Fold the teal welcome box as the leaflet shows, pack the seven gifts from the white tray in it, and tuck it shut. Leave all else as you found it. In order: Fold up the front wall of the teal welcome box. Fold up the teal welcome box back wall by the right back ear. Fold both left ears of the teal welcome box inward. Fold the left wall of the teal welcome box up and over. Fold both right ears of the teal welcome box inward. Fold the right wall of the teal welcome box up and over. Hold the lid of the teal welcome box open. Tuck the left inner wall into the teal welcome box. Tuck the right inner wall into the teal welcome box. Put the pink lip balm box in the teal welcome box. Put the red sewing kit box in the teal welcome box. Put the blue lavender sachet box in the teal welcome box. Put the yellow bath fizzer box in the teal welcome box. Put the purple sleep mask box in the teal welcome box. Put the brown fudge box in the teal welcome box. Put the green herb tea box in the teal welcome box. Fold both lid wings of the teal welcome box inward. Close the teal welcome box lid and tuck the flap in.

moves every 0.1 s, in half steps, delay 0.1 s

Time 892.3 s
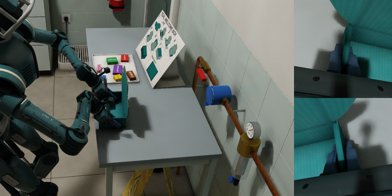C537 R487786575569571509513501401018e448739495 L482786625570571510513500401009e401738681

hold
R496506499
R496500499
R496492499
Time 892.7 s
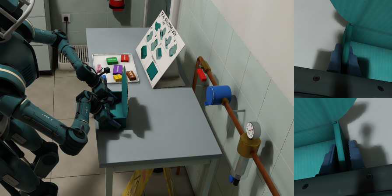C537 R487786575570571509513500401024e448739495 L482786625570571509513500401009e401738681

R500492498
hold
hold
hold
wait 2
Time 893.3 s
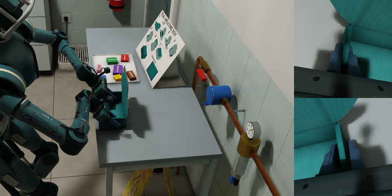C537 R487785575571570509512500401024e448739495 L482786625570571510514500401009e401739681

R498502502
hold
hold
R500500500
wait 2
L500504502500500500515
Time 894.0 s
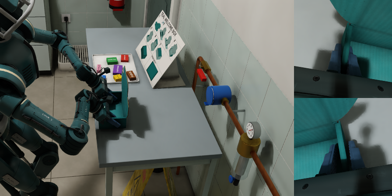C537 R486785575570570509512500401024e448739495 L482786625570571510514500401009e401739681

hold
hold
L502502502
R494486499500500502504 L498492500500500502503
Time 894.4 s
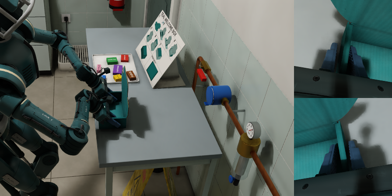C537 R486785575570570509512500401024e448739495 L481786625570571510514500401024e401739681

R484460498499500508500e511478496 L492472499
R475436494498500512503e515468494 L484448498499502506500
R467426491498500516500e515468494 L474434498498502514500
R464428474497500522505e512466486 L467428505497500518506
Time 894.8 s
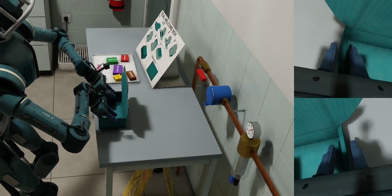C537 R482775574566575508513500401030e450735495 L479779624567574509513500401027e402736683

R461432449495500530500 L461430518499500522500
R458440429495500534505 L452434533498500526505
R456450416497502532500 L444442548497500530500
R457460410498500528503 L435450557497500532505
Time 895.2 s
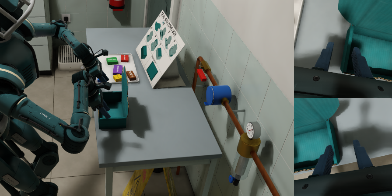C537 R474761562549587506513500401040e451728487 L469764629554584507513500401038e401727688

R460472405497500522500 L423456553495500532500
R463480401495500517500 L412464545496498528503
R463484399496498516500e444468404 L405470536498498526500
R461486397498498514504 L402476531498498526504
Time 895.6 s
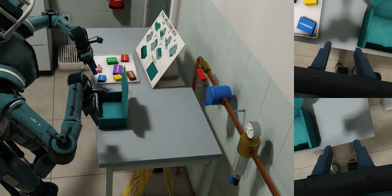C537 R465755542535594504514500401043e443723469 L452755640535594504514499401046e390717696

R461488397498500514500 L402478531498496524500
R461488399498500516503 L423482525497496518500
R463486399498498516500 L462492512498498510500
R471490423498498512500
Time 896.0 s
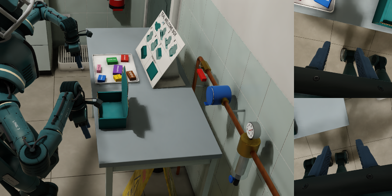C537 R457752520525597504515500401050e426714449 L434750645521598503516500401050e376709701

R487496464
hold
R500500500
hold
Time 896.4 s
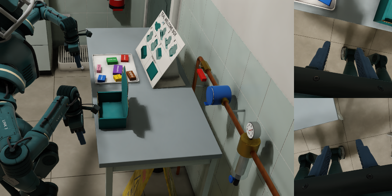C537 R454751512521598503516500401050e415708441 L434751645520598503516500401050e376709701

hold
hold
R502500500 L500498502
hold
hold
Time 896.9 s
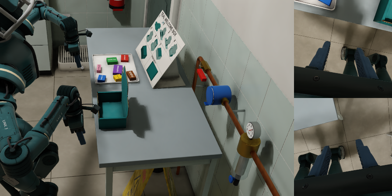C537 R454751512521598503515500401050e415708441 L434750646520598503516500401050e376708701

hold
R500494500 L500496500e500492500
R500482500e502482500 L500484500e500480500
R500466500e502470500 L500468500e502468500
R500458500e504466501 L500456500e502468498
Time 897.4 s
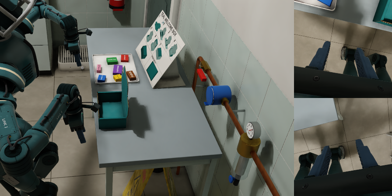C537 R454748512521598503516500401050e415707441 L434748646520598503516500401050e375706701

R500460500e502466500 L500458500e500466498
R500462500e500462500 L500462500e500460500
R500466500e500462500 L500466500e500462500
R500466500e500464500 L500466500e500466500
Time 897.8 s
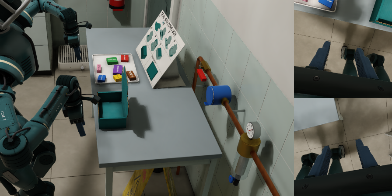C537 R454739512521598503515500401050e415699441 L434738646520598503516500401050e376698701

R498468500e500466500 L500468500e500468498
R500478500e498468500 L500478500e498468500
Le496482501
R500500500
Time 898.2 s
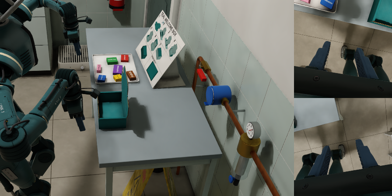C537 R454733512521598503516500401050e415691441 L434733646520598503516500401050e376691701

hold
hold
hold
B500501499
B499506496
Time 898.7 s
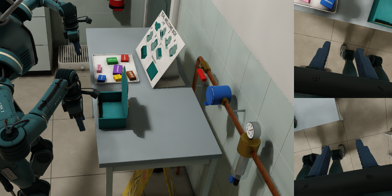C537 R454733512521598503515500401050e415691441 L434733646520598503516500401050e375691701

B498513492
B498520487
L500500502 B498525483
B497529480
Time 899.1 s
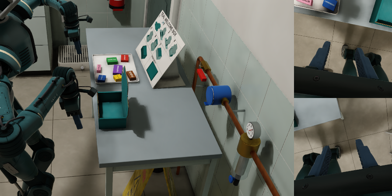C537 R451733516521598503513500401050e411691445 L434733650520598502513500401050e377691705

B496532478
B496534478
B497533478
B497531479
